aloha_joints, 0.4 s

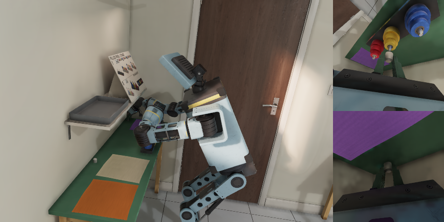R joints 76 36 -17 52 33 -63 8, 696 -546 24, 52 -16 -84, 30 96 0, 20. L joints 100 3 -80 108 53 -82 45, 415 -146 137, 27 -41 -87, 82 57 -1, 21. Torso joints 371. Base. Camera 162 1384 804, 10 -94 -33, -99 -13 9
[1.746, 0.051, -1.400, 1.876, 0.928, -1.437, 0.781, 0.19, 1.318, 0.628, -0.294, 0.908, 0.575, -1.102, 0.137, 0.19, 0.371, 0.000, 0.000, 0.000]

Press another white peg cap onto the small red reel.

[1.731, 0.056, -1.413, 1.877, 0.910, -1.426, 0.780, 0.01, 1.318, 0.628, -0.294, 0.908, 0.575, -1.102, 0.137, 0.00, 0.371, 0.000, 0.000, 0.000]
